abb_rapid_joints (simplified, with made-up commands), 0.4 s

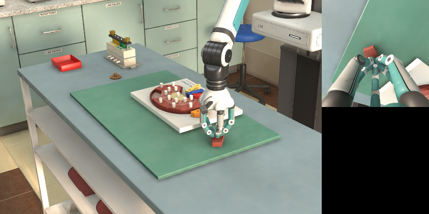R joints -26 54 79 0 47 138, 629 281 882, 0 0 -100, -37 -93 0, 9, tips 0 -12 146, 12 -4 145, 7 10 146, -7 10 146, -12 -4 146. Torso joints 741. Base. Camera 1436 1347 1586, -45 -79 -42, -86 52 -4
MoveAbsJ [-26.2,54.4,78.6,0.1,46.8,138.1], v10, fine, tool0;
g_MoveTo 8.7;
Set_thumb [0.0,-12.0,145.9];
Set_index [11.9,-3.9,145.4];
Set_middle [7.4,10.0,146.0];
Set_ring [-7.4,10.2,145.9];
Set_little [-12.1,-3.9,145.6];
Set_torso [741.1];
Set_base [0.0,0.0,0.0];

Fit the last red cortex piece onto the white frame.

MoveAbsJ [-25.9,50.5,80.0,0.1,49.3,137.9], v100, fine, tool0;
g_MoveTo 0.0;
Set_thumb [0.0,-8.2,144.1];
Set_index [9.7,-2.9,144.3];
Set_middle [5.3,6.9,144.0];
Set_ring [-5.4,7.2,144.0];
Set_little [-8.9,-2.8,143.8];
